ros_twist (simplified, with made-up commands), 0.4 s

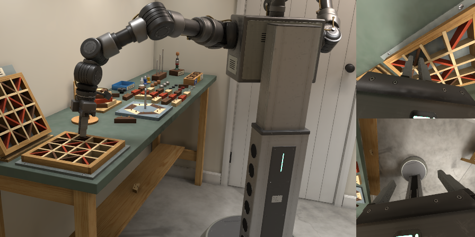R 367 -119 304, 0 0 -100, 0 -100 0, 110. L -220 798 52, -3 12 -99, -95 -31 -1, 15. Base. Camera -1470 704 505, 93 -18 -30, -18 -98 5

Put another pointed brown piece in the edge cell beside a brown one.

right_twist: {linear: {x: 0.000, y: 0.000, z: 0.000}, angular: {x: 0.00, y: 0.00, z: 0.00}}
right_gripper: {position: 0.110}
left_twist: {linear: {x: 0.086, y: -0.022, z: 0.043}, angular: {x: -0.02, y: 0.04, z: -1.37}}
left_gripper: {position: 0.018}
cmd_vel: {linear: {x: 0.000, y: 0.000}, angular: {z: 0.000}}
